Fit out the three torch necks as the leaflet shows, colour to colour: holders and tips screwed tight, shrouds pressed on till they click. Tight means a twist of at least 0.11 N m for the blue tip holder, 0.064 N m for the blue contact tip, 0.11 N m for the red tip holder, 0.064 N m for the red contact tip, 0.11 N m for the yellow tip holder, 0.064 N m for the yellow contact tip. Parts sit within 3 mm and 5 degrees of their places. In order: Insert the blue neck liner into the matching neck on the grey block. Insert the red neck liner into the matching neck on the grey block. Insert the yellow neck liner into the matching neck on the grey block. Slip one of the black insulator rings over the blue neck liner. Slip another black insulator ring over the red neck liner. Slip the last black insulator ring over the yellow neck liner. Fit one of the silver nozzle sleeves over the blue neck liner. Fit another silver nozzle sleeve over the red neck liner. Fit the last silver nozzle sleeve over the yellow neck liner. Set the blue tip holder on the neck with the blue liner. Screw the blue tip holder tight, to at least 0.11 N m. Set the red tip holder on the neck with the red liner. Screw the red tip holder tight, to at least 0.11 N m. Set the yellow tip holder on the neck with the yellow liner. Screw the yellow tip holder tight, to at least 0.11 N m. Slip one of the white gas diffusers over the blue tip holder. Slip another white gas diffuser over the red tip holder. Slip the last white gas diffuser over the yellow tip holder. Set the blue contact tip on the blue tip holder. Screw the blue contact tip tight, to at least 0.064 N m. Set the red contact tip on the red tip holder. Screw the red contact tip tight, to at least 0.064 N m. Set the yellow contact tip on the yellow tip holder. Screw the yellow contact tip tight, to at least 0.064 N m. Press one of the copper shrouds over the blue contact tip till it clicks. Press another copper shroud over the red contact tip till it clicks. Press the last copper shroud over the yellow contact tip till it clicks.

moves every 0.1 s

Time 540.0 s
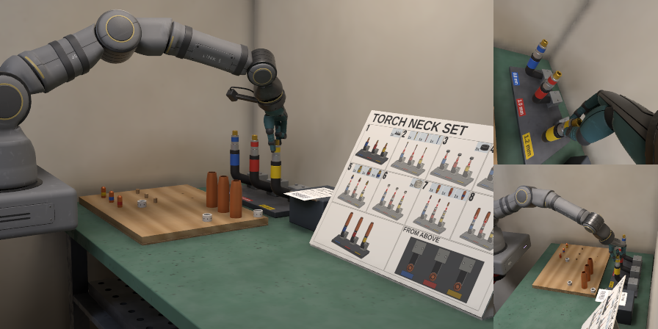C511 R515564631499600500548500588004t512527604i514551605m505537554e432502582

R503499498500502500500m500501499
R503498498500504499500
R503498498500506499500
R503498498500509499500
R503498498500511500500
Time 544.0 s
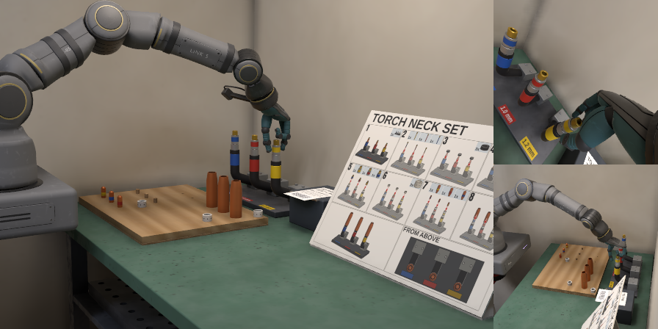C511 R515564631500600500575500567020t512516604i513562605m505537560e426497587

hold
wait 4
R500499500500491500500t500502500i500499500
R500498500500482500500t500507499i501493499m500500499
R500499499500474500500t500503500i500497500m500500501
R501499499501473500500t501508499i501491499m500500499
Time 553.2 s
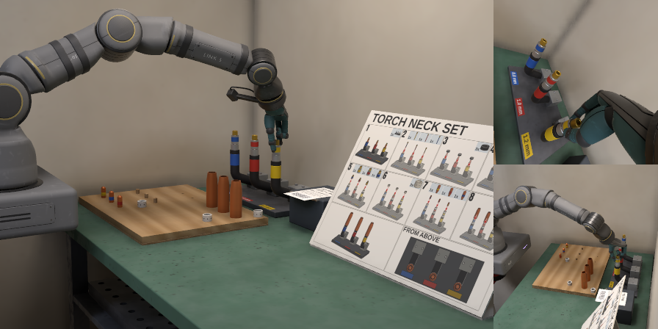C511 R515564631500600500549500587005t512526604i513551605m506537559e433501582

R501499499501506500500
R501499499500509500500m500500497
R500499499500511500500
R500499499500511500500
R500499499500512500500t507535481m500500498
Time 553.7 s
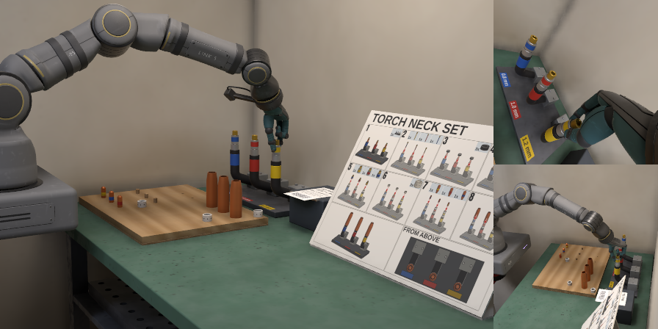C511 R515564631500600500559500581005t510526604i513550605m506537556e430499583

R501499499500511500500
R501498498500508500500
Rt510535482i507466479m500501498
hold
R501499498
Rt511535481
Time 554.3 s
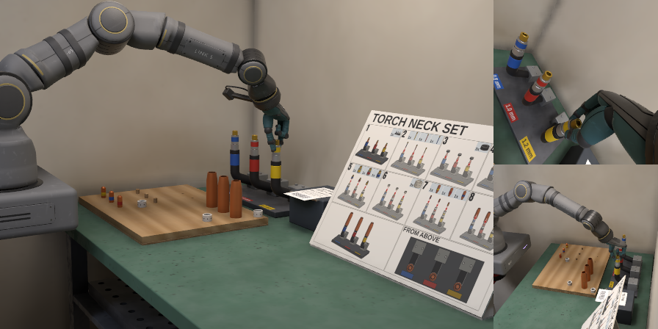C511 R515563631500600501567500575006t509526604i514550605m506538553e428497584

R501499498500501500500
R501499498499503500500
R501499498499505500500
R501499498499507500500
R501499498500508500500
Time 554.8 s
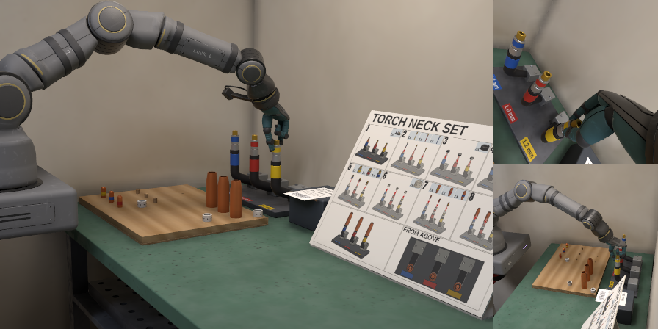C511 R515564631500600500570500572005t512526604i514550605m506538553e427497585

R502499497500508500500
R502499497500508500500
R502499497500507500500
R502499497500508499500
R502499497500508499500
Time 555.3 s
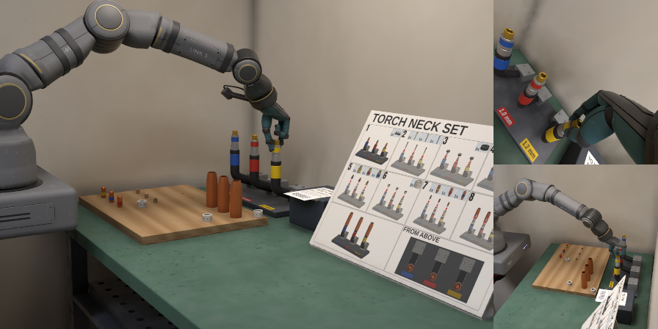C511 R515564632500600500577500564005t511526604i514549605m506538553e425497587

R502498497500508500500
R502499497499508500500t511535481i507467479
R502499497499507500500
R502499497499506500500
R502499497500505500500
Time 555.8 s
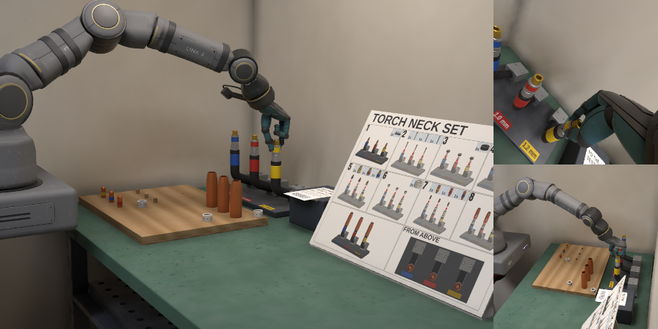C511 R515564632500600500583500555005t510526604i514549605m506538553e423497589

R502499497500504500500
R502499496500503500500
R503499493499503500500t501529483i507469479
R500499491499503500500t496516490i506472481
R500498491499505500500t495509495i506473482
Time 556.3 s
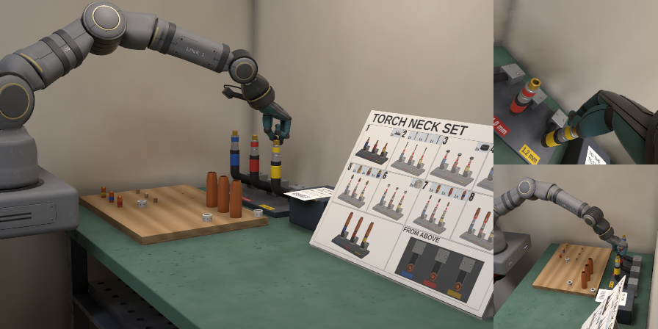C511 R516564633500600501585500552000t523549594i515541602m506538553e423497591

R500498491499505500500
R500499491499504500500t495510494
Ri506473481
Rt494510494
R499498498500500500500t494506496i505476484m500500499
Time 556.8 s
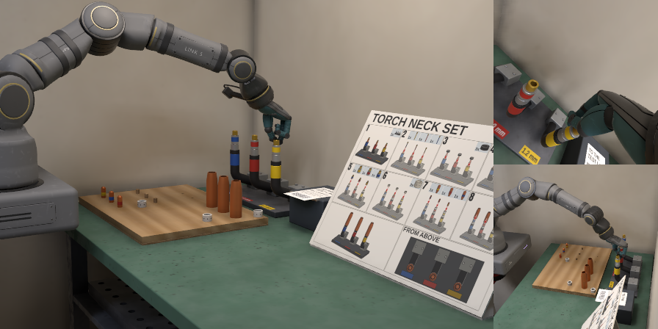C511 R516563633500600501588499548000t523549596i515541603m506538553e422498592

Rt493499501i503483490m500501498
R499498497t492493504i501490494
Rt492486507i500499498m500501498
Rt490482507i497505501m500500499
Rt488485506i494508503m500499502
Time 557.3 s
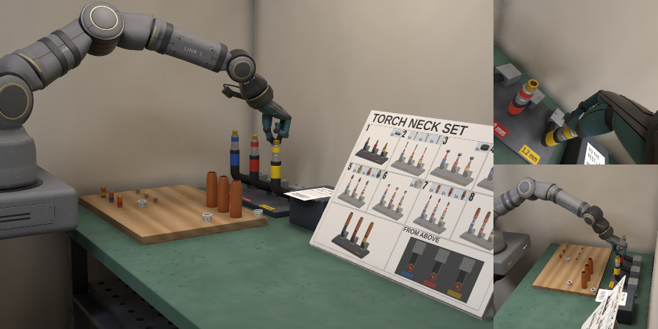C511 R515563633500600501588499548000t524542599i516540602m506539550e422498592

Rm500498504
Ri497508503m499498512
Ri498504502
Rt497499501i498505501
R501497498t496501501
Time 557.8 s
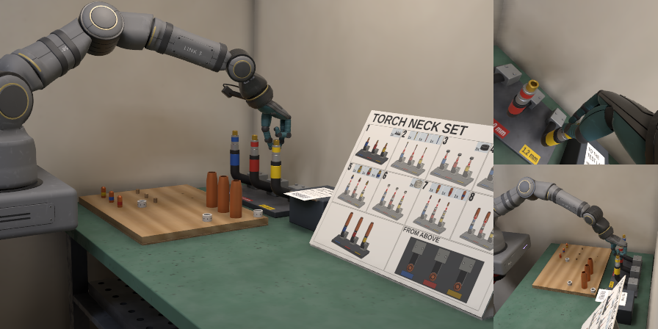C511 R515563633500600501588499548000t518530604i513548605m505536562e422498592

R501493498i499502500
R501489498t495503500
R501485498t495505500
R500482498
R500481499t496503499i500497499
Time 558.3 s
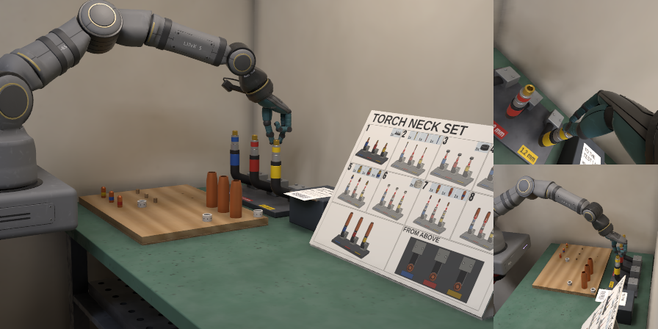C511 R515560633500600501588499548000t517532605i513550606m505537562e421496591

R501484500t498518492i503481493m500500498
Rt501530483i506470484m500500497
Rt504533479i507468479
Rt503524486i505476486m500500497
Rt502516491i503484491
Rt502507496i502492496m500500497
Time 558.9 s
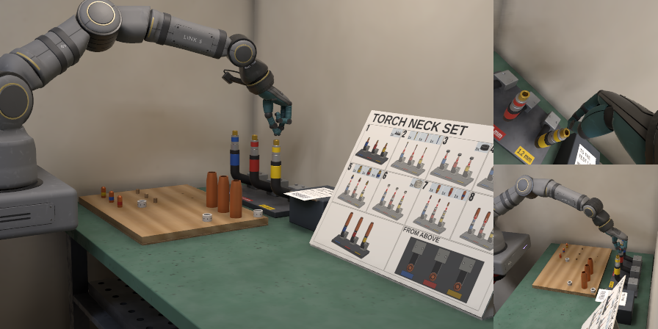C511 R515555633500600500588500548000t512539603i514544604m505537558e421496591

Rt501498499i500500499
R500498499t501496500i500503501
R500494498500499500500t500490501i499508502m500500501
R499491496500497500500t500483501i498515502m500501503
R499494494500496500500t500480501i498517501
